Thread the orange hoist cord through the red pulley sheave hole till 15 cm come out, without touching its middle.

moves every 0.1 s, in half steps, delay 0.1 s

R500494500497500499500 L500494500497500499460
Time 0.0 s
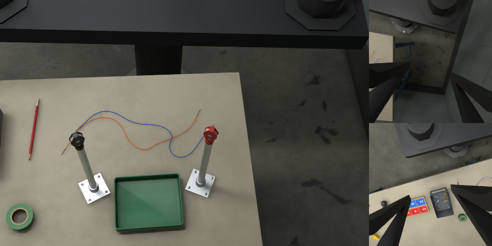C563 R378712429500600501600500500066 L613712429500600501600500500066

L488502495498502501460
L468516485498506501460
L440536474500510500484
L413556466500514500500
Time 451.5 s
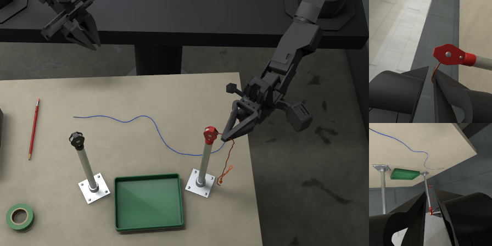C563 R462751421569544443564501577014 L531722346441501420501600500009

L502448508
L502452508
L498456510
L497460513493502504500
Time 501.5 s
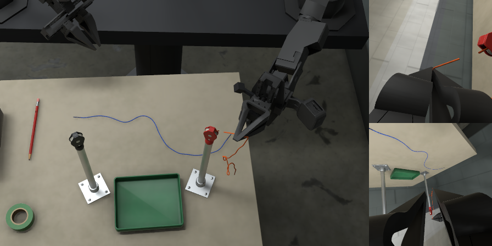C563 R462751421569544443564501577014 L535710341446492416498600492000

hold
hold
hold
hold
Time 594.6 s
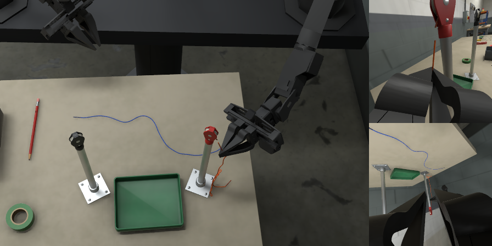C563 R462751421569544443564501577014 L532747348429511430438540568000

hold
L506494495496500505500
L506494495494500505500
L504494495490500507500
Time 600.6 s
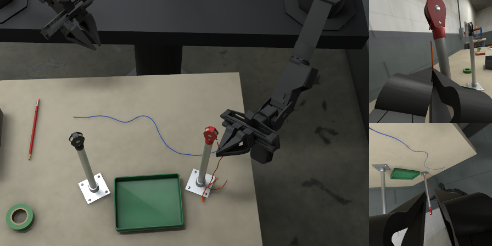C563 R462751421569544443564501577014 L530746348427491432436542564000

hold
hold
hold
hold
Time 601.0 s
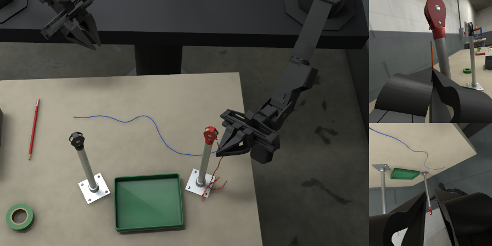C563 R462751421569544443564501577014 L530746348427491432436542564000

hold
hold
hold
hold
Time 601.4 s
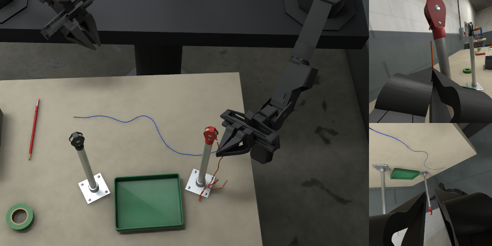C563 R462751421569544443564501577014 L530746348427491432436542564000

hold
hold
hold
hold
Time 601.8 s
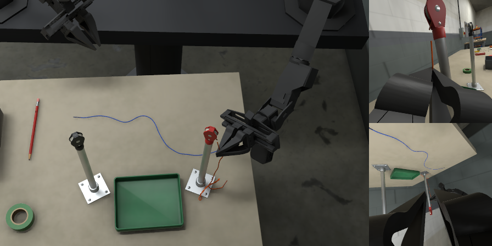C563 R462751421569544443564501577014 L530746348427491432436542564000

hold
hold
hold
hold
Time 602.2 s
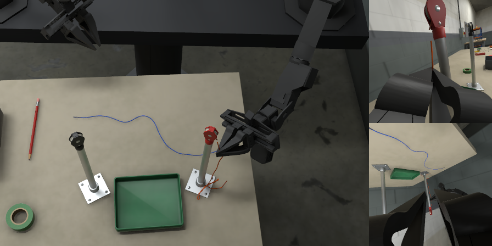C563 R462751421569544443564501577014 L530746348427491432436542564000

hold
hold
L504490495489496492500
L505490497482494482500
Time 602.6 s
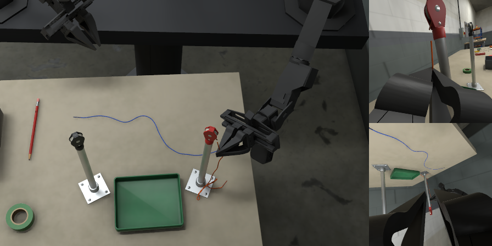C563 R462751421569544443564501577014 L530746348427491432436543564000

L505490497477494473500
L506490499477494472500
L508486498477494472500
L509480500475494472500
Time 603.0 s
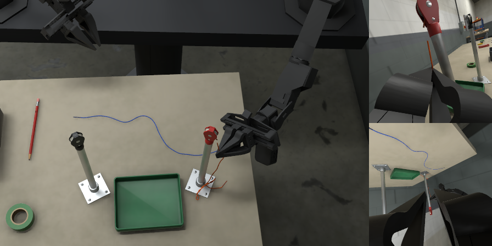C563 R462751421569544443564501577014 L530748348428493431441558556000

L509476500474494471500
L507476501474494471500
L506476499476492470500
L506476499476494470500
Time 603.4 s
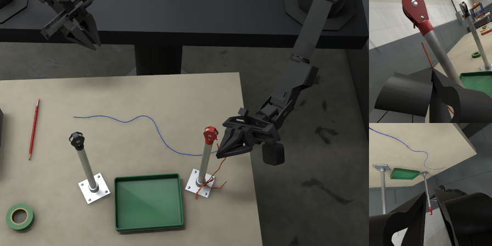C563 R462751421569544443564501577014 L530747348429495430450574546000

L509476500476494470500
L509476500474494471500
L509476500474494471500
L507476501475494472500
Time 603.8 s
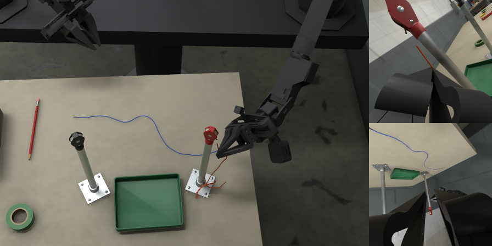C563 R462751421569544443564501577014 L531747347430498429463586534000

L507476501483496480500
hold
hold
hold
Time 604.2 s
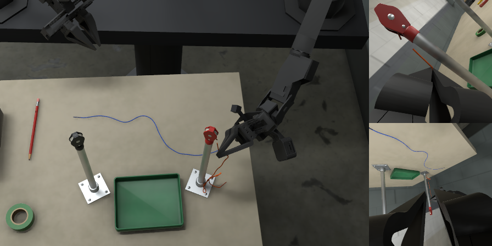C563 R462751421569544443564501577014 L531746347431500428471592527000

hold
hold
hold
hold
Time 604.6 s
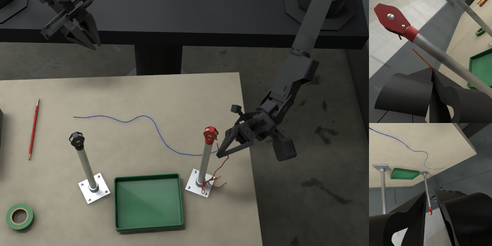C563 R462751421569544443564501577014 L531746347431500428472592527000

hold
hold
hold
hold
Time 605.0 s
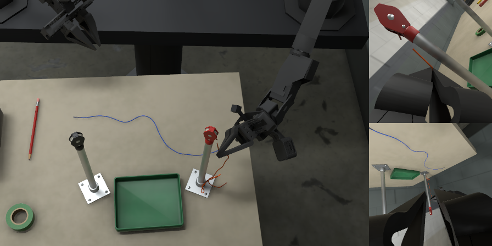C563 R462751421569544443564501577014 L531746347431500428472592527000

hold
hold
hold
hold
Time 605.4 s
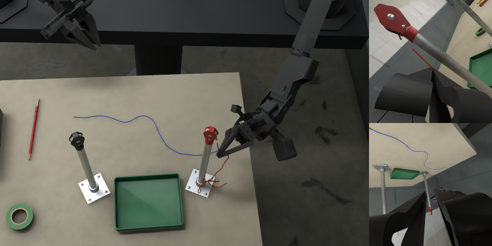C563 R462751421569544443564501577014 L531746347431500428472592527000

hold
hold
hold
hold
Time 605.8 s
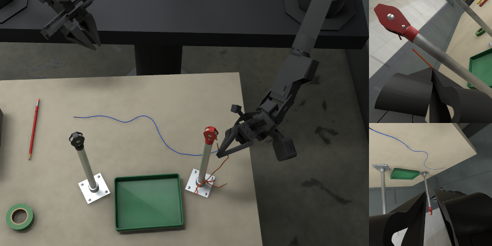C563 R462751421569544443564501577014 L531746347431500428472592527000

hold
hold
hold
hold
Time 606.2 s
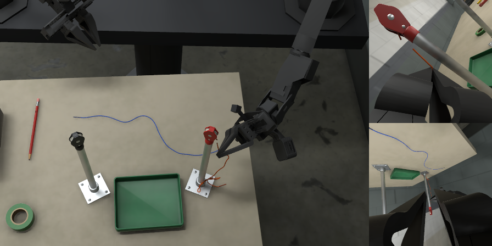C563 R462751421569544443564501577014 L531746347431500428472592527000

hold
hold
hold
hold
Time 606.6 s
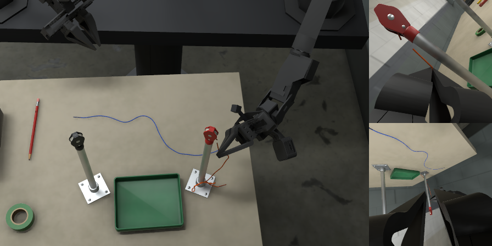C563 R462751421569544443564501577014 L531746347431500428472592527000

hold
hold
hold
hold
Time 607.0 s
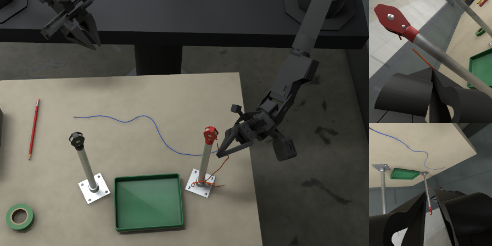C563 R462751421569544443564501577014 L531746347431500428472592527000

hold
hold
hold
hold
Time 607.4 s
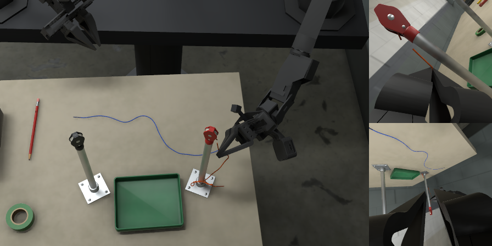C563 R462751421569544443564501577014 L531746347431500428472592527000

hold
hold
hold
hold
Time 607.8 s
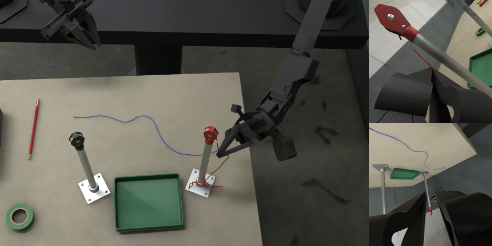C563 R462751421569544443564501577014 L531746347431500428472592527000

hold
hold
hold
hold
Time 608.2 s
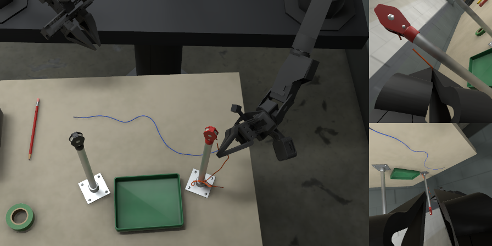C563 R462751421569544443564501577014 L531746347431500428472592527000

hold
hold
hold
hold
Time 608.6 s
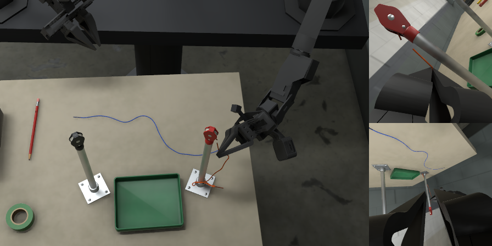C563 R462751421569544443564501577014 L531746347431500428472592527000

hold
hold
hold
hold
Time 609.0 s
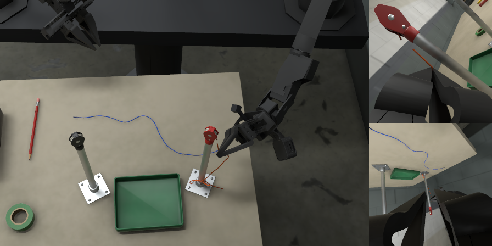C563 R462751421569544443564501577014 L531746347431500428472592527000

hold
hold
hold
hold
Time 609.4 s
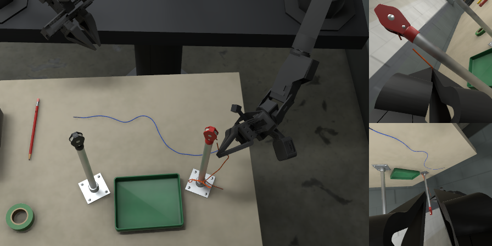C563 R462751421569544443564501577014 L531746347431500428472592527000

hold
hold
hold
hold
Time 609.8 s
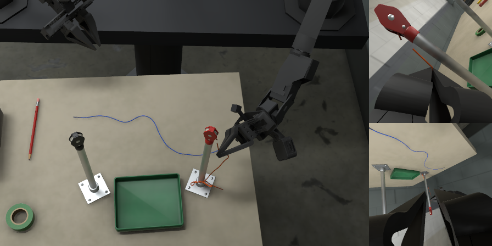C563 R462751421569544443564501577014 L531746348431500428472592527000

hold
hold
hold
hold
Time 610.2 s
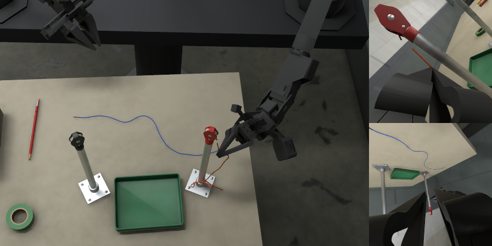C563 R462751421569544443564501577014 L531746348431500428472592527000

hold
hold
hold
hold
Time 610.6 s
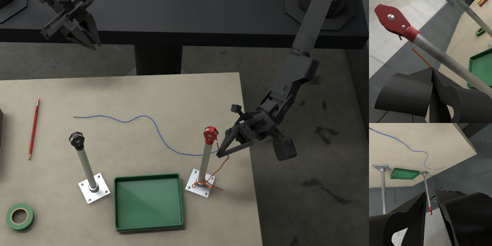C563 R462751421569544443564501577014 L531746348431500428472592527000

hold
hold
hold
hold
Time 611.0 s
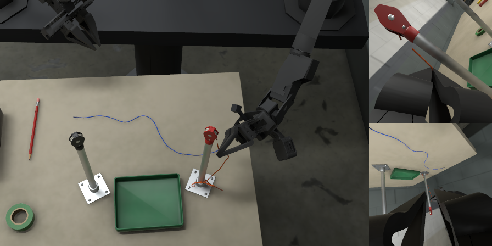C563 R462751421569544443564501577014 L531746348431500428472592527000

hold
hold
hold
hold
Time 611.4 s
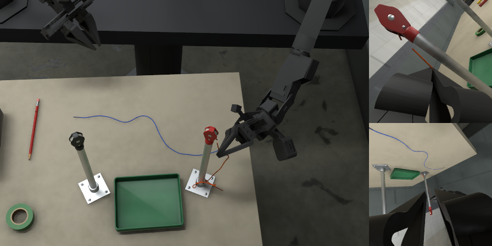C563 R462751421569544443564501577014 L531746348431500428472592527000

hold
hold
hold
hold
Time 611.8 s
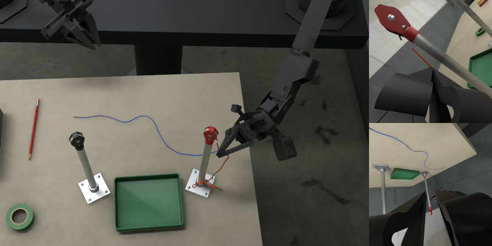C563 R462751421569544443564501577014 L531746348431500428472592527000

hold
hold
hold
hold
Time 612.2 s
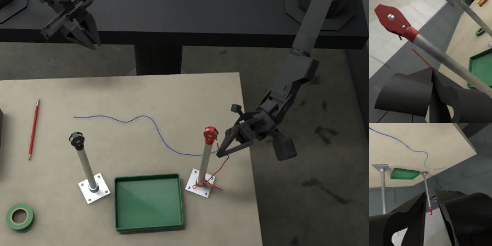C563 R462751421569544443564501577014 L531746348431500428472592527000

hold
hold
hold
hold
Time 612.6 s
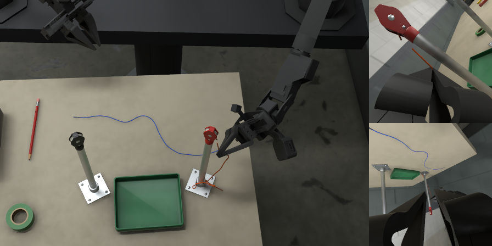C563 R462751421569544443564501577014 L531746348431500428472592527000

hold
hold
hold
hold
